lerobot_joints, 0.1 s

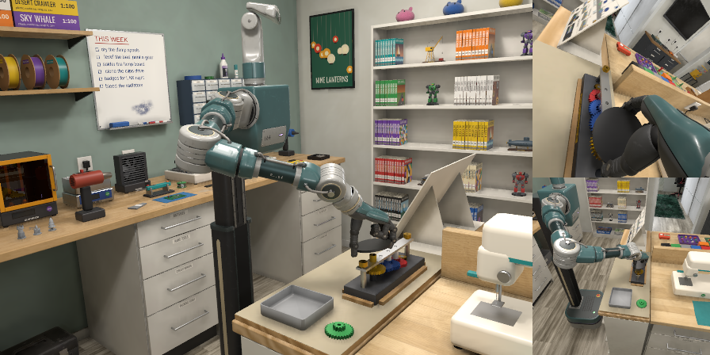R joints 69 61 -88 96 102 -37 -35, 543 -183 136, 4 8 -100, 54 83 9, 85, tips 15 -3 125, 24 100 125, 6 94 126, -11 43 56, -22 42 51. Torso joints 838. Base. Camera 990 -1192 550, -59 78 -20, 80 60 -5
{"j1.pos": 68.8, "j2.pos": 61.4, "j3.pos": -88.3, "j4.pos": 95.8, "j5.pos": 101.9, "j6.pos": -36.8, "j7.pos": -35.4, "grip.pos": 89, "thumb_x.pos": 15.1, "thumb_y.pos": -3.4, "thumb_z.pos": 124.5, "index_x.pos": 23.9, "index_y.pos": 100.0, "index_z.pos": 124.8, "middle_x.pos": 5.9, "middle_y.pos": 94.1, "middle_z.pos": 125.7, "ring_x.pos": -10.5, "ring_y.pos": 42.6, "ring_z.pos": 55.7, "little_x.pos": -22.1, "little_y.pos": 41.9, "little_z.pos": 51.0, "t1.pos": 837.9, "forward.pos": 0.0, "left.pos": 0.0, "turn_left.pos": 0.0}

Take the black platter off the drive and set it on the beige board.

{"j1.pos": 71.9, "j2.pos": 60.5, "j3.pos": -90.8, "j4.pos": 96.1, "j5.pos": 99.4, "j6.pos": -38.5, "j7.pos": -31.7, "grip.pos": 73, "thumb_x.pos": 17.1, "thumb_y.pos": 37.6, "thumb_z.pos": 122.6, "index_x.pos": 21.2, "index_y.pos": 71.5, "index_z.pos": 126.7, "middle_x.pos": 6.9, "middle_y.pos": 81.1, "middle_z.pos": 124.8, "ring_x.pos": -10.3, "ring_y.pos": 42.6, "ring_z.pos": 55.6, "little_x.pos": -21.6, "little_y.pos": 41.5, "little_z.pos": 51.2, "t1.pos": 840.1, "forward.pos": -0.1, "left.pos": -0.1, "turn_left.pos": 0.0}
